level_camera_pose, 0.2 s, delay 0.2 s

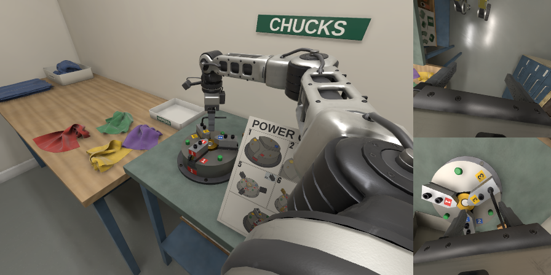R 16 356 596, 0 100 0, -1 0 100, 72. L -366 51 -45, 0 100 0, -61 0 -80, 110. Base. Head -53 36. Camera 1359, 0 58 81, 100 0 0
R504589399500600500499500600072 L408513239500600500439500420110 B500500500 E500500

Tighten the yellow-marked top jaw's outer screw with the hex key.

R497589386500600501489499599072
